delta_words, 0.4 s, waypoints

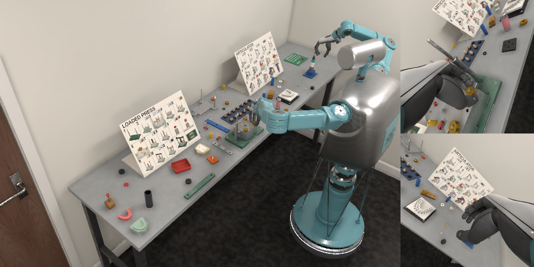R 741 1091 2046, 0 100 0, -75 0 66, 29, tips 15 25 124, 23 69 125, 7 69 125. L 304 1299 1640, 0 100 0, 32 0 -95, 25, tips 18 -28 124, 24 -68 126, 6 -68 125. Base. Camera 1388, 0 64 76, 100 0 0

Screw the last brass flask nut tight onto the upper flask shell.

R close 1t500501500i500500500m500500500 L right 3 up 24 near 1 cw 1 open 7t498505501i500497500m501497500 B500500500
